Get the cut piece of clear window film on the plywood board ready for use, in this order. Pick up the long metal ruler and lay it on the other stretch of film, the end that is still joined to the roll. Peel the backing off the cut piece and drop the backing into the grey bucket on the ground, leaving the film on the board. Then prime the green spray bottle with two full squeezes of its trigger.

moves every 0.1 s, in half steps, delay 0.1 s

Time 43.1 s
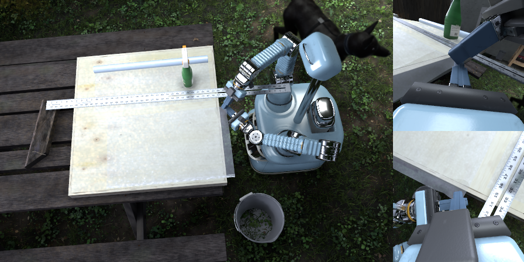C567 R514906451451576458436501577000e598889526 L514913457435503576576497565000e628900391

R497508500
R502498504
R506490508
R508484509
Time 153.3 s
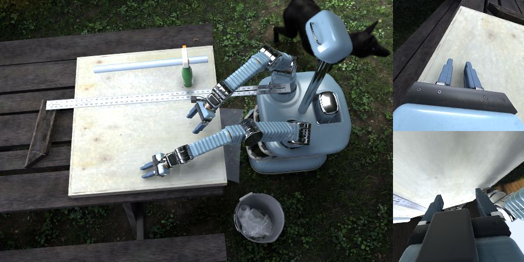C567 R476892423439572467528481406080e567869495 L419906370416551482479500598029e541890411

R533470539457548492500
R536466541453552491500
R537464543451556489500
R535464546451556489500 L502500501
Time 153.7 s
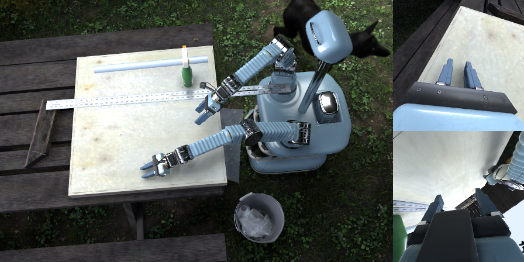C567 R484885432431565468489447416080e583860504 L419906370416551481479500598029e541890411

R533466550448554490500 L502492501
R527466558445552490500 L503480503500500500503
R522466564444552489500 L513460506500506500500
R518464565444550491500e549488529 L531448510500512500506
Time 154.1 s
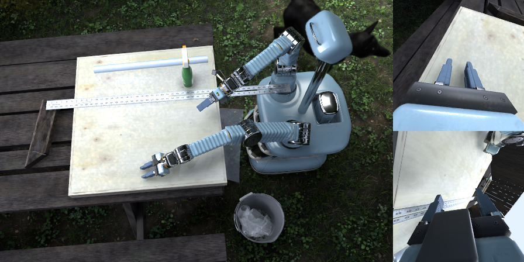C567 R489879443424559471459423451080e594857511 L419903370416552483480500598032e541891411

R516466567444550491500e549492526 L555454519500524497500
R516466567443550490500e546494521 L579468531500536494508
R515468568441550492500 L598476540500546494500
R513468567441548492500 L607478545500550494508
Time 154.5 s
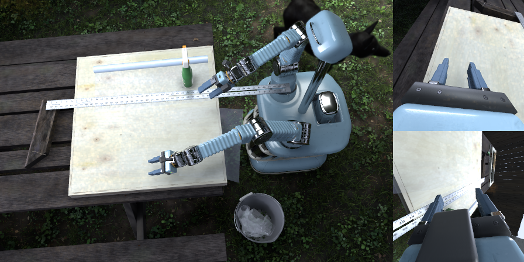C567 R492872456418553476445416502080e604855516 L434897375416554502502501600046e556876407

R509470569441548492500 L609482551500554494500
R504472572441548492503 L608488559500556494508e575464475
R497478571440546493500 L605496564500556494500
R488480572439542495500 L602502569498558493508
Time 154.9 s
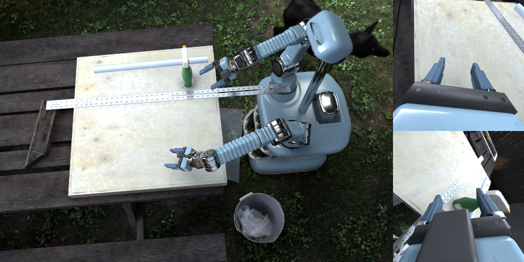C567 R493867470414549482450432553083e611855519 L455895387424557532539501592062e572867402

R482484569437542496500 L599506572497558495500
R481484568437542496500 L599508572497558495507
R484486565442538497500 L593508567497554495500
R486488559449534498503 L582508558497548495503
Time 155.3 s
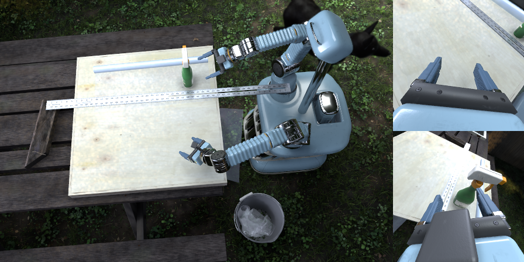C567 R489865482412545486467460586083e614856518 L472896399440559554568501573077e580865399

R488488551456530499500 L566516546498538496500
R491490545462526499500 L551530533498528496500
R491492538470520498500 L528538519498516496500
R492494530476516498500 L512538508
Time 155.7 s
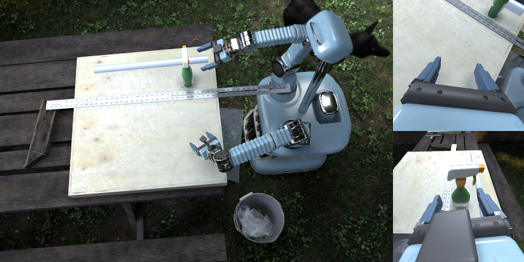C567 R486863493410543491486492599086e615856516 L485902408457562566584501554080e585863398

R496494520483512498500 L502530501
R500496513490506499500 L500520500
R502496507
L503500500500500500500
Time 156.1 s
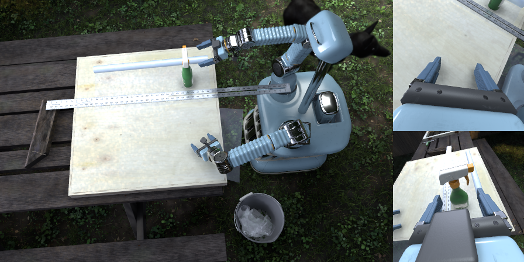C567 R485862495410543492492500600086e614856515 L485907408458562566584500554080e584863398

hold
R502496501500502500500
hold
hold
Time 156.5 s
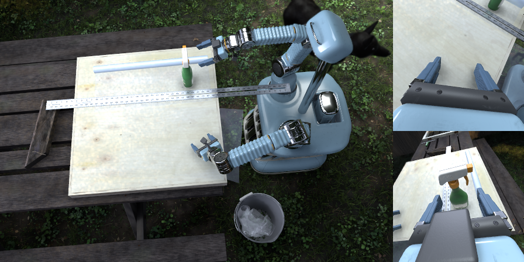C567 R485862495410543493493500600086e614856515 L485907408458561567584500554080e584864398

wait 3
L492500501
L481500497
L471500496500498500500
L466500494
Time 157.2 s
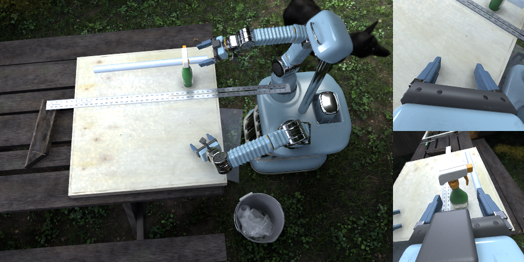C567 R485862495410543493493500600086e614856515 L483907408458562567584500554080e581865398

L463500494
L463500494500498500500
L463500494500496500500
L463500494
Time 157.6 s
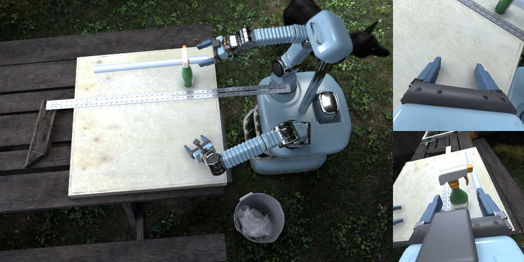C567 R485862495410543493493500600086e614856515 L476907406457561566584500554080e575867398

L461500496
L461500496500498500500
L463500494500496500500
L464500496
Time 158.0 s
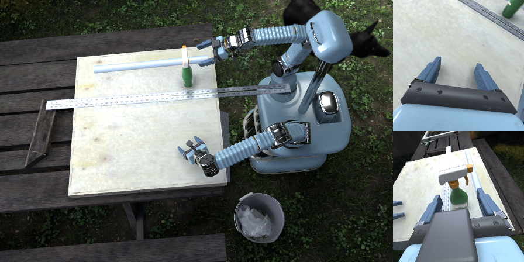C567 R485862495410543493493500600086e614856515 L469907405456561566583500555080e568871399

L463500497
L461500496500498500500
L463500494502496501500
L463500494
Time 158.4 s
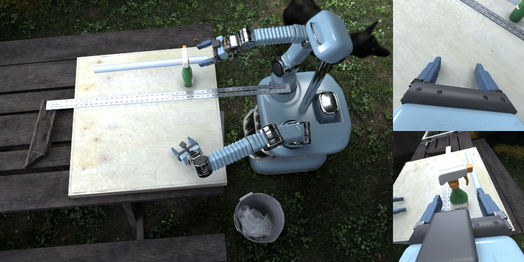C567 R485862495410543493493500600086e614856515 L460907404455561565582500557080e559877398

L467500495
L474500496
L484500500
hold
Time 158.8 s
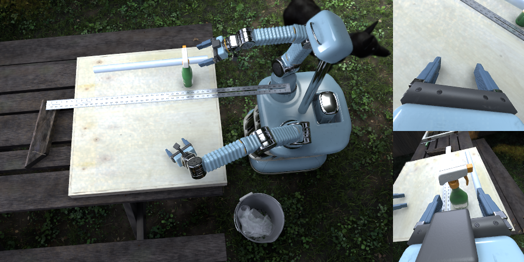C567 R485862495410543493493500600086e614856515 L454907403454560565582500557080e553882398

hold
hold
R493502502 L502492501
R483506501 L502480501
R467512501 L504462501
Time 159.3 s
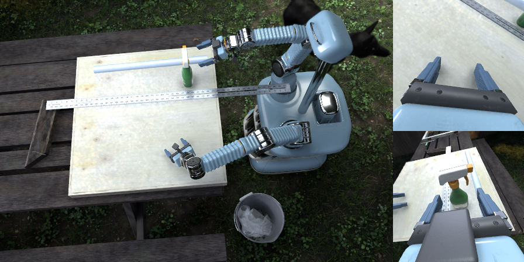C567 R485863495410543493493500600086e614856514 L454906403454560565582500558080e553883398

R454516498 L514448496
R446520498 L537446484
R446522498 L562454471
R447520497 L579460463
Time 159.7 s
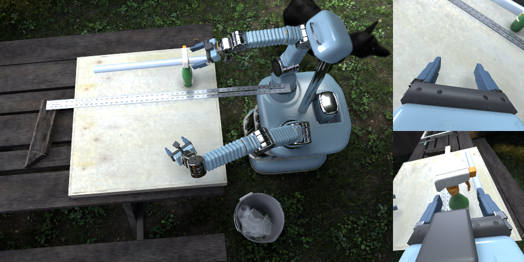C567 R476866495410543493493500600086e606856513 L457898401454560565582500558080e554882397

R449520498 L584464461
R459516499 L584466461
R476510500 L583468465
R490502499 L574472469
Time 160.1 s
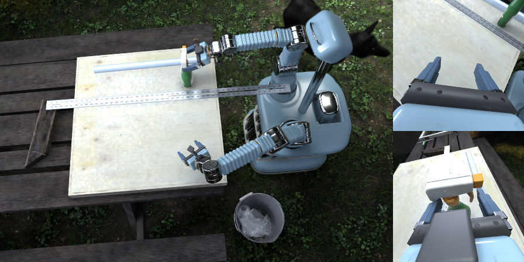C567 R465871494410543494493500600086e596856511 L475890392454560565581500558080e571871394

L562476474
L543482481
L526486488
L514492496
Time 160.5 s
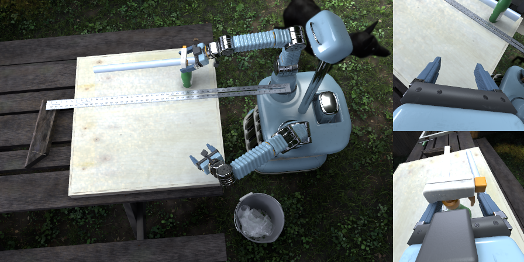C567 R464872494410543493493500600085e595856511 L485887387454560565581500558080e577868393

hold
hold
hold
R502498504500500500481
hold
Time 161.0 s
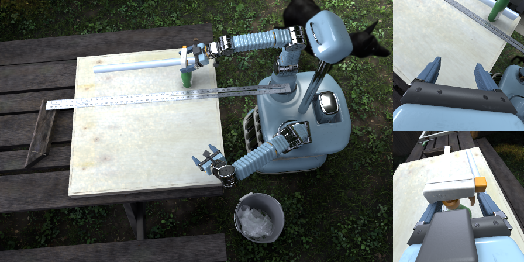C567 R464872494410543493492500600085e595856511 L487886386454560565582500558080e578868393

hold
R502496501
R502496501500500500490
R502496501500500500490
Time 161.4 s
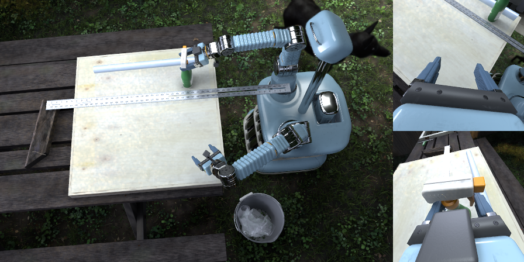C567 R464872494410543493492500600063e595856511 L487886387454560565582500558080e578868393

hold
hold
R503496503499500502490
R503496503499500502490
R503496503500500500490
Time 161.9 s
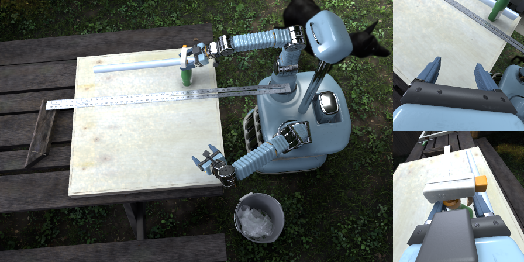C567 R464872494410543493493501600057e595856511 L487886387454560565582500558080e578868393

R502496501500500500490
R502496501502500501490
hold
hold
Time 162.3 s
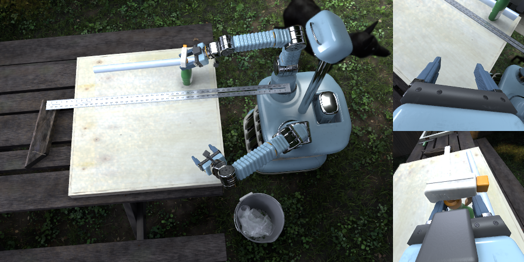C567 R464872494410543493492500600056e595856511 L487886387454560565582500558080e578868393

R503496503500500500500
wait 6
R503494503
hold
hold
R503494503500500500510
R502494501500500500506
hold
